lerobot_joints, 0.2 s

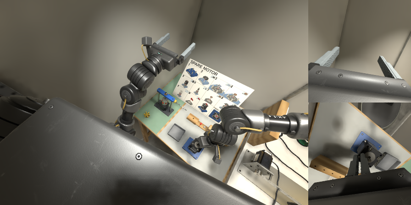R joints 76 20 -113 121 -72 -26 157, 352 -153 116, 0 0 -100, -52 85 0, 8. L joints 15 -2 -9 140 -14 -52 -162, 544 137 522, 93 -30 20, -32 -95 7, 110. Torso joints 928. Base. Camera 113 30 770, 48 24 -85, 44 -90 0
{"right_j1.pos": 75.8, "right_j2.pos": 20.4, "right_j3.pos": -113.0, "right_j4.pos": 120.5, "right_j5.pos": -72.0, "right_j6.pos": -25.7, "right_j7.pos": 157.4, "right_grip.pos": 7, "left_j1.pos": 14.7, "left_j2.pos": -1.6, "left_j3.pos": -8.5, "left_j4.pos": 140.0, "left_j5.pos": -14.1, "left_j6.pos": -51.9, "left_j7.pos": -162.1, "left_grip.pos": 100, "t1.pos": 928.1, "forward.pos": 0.0, "left.pos": 0.0, "turn_left.pos": 0.0}

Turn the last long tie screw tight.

{"right_j1.pos": 75.4, "right_j2.pos": 20.5, "right_j3.pos": -112.3, "right_j4.pos": 120.5, "right_j5.pos": -72.7, "right_j6.pos": -25.6, "right_j7.pos": 165.9, "right_grip.pos": 20, "left_j1.pos": 14.7, "left_j2.pos": -1.5, "left_j3.pos": -8.5, "left_j4.pos": 139.9, "left_j5.pos": -14.1, "left_j6.pos": -51.8, "left_j7.pos": -162.1, "left_grip.pos": 100, "t1.pos": 928.3, "forward.pos": 0.0, "left.pos": 0.0, "turn_left.pos": 0.0}
